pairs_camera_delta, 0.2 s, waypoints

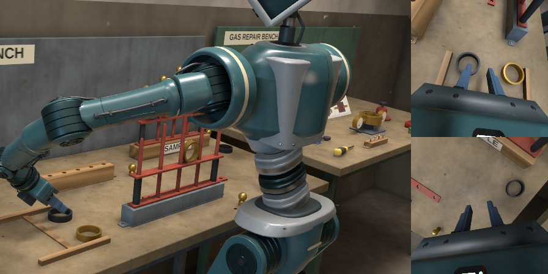R 113 -48 2101, -37 89 26, -4 -29 96, 34. L -390 180 1481, 39 57 72, 73 28 -62, 34. Base. Camera 700, 12 -95 -29

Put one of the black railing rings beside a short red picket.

R: position x=+0 y=+0 z=+0 | L: position x=+8 y=+17 z=+17 rotation rx=-0.2 ry=-0.3 rz=-0.6 | base forward=+0 left=+0 turn_left=+0.0
